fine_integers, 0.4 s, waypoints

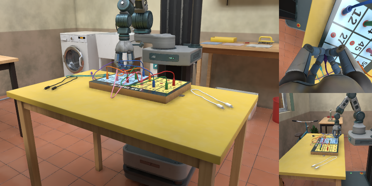R 295 -138 63, 0 1 -100, 88 -48 0, 12, tips 0 -13 154, 9 0 152, 0 18 156, -18 0 155. Base. Camera 1447 556 349, -84 -44 -31, -46 89 -1
29467,-13780,6306,-26992,-15976,-51,1157,0,-1279,15365,878,0,15184,0,1779,15557,-1815,0,15542,0,0,0

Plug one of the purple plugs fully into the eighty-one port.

29540,-14024,6163,-27010,-15963,-26,610,0,-1216,15287,677,0,15048,0,831,15055,-869,0,15048,-12,0,-1
